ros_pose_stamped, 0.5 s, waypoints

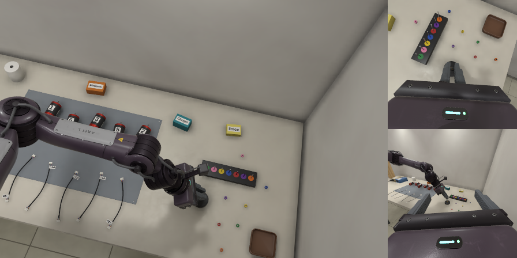R 484 -158 294, 39 92 -7, 92 -38 12, 110. L 581 167 63, 51 -25 -82, -45 -89 0, 9. Camera 324 -57 1033, 32 37 -87, 84 -54 8
right_pose: {position: {x: 0.4839, y: -0.1578, z: 0.2943}, orientation: {x: -0.585, y: -0.440, z: -0.591, w: 0.339}}
right_gripper: {position: 0.1100}
left_pose: {position: {x: 0.5812, y: 0.1669, z: 0.0630}, orientation: {x: 0.930, y: -0.220, z: 0.288, w: 0.069}}
left_gripper: {position: 0.0092}

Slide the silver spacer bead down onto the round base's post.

right_pose: {position: {x: 0.4839, y: -0.1572, z: 0.2946}, orientation: {x: -0.585, y: -0.440, z: -0.592, w: 0.338}}
left_pose: {position: {x: 0.5840, y: 0.1658, z: 0.0583}, orientation: {x: 0.929, y: -0.222, z: 0.287, w: 0.069}}
left_gripper: {position: 0.0082}
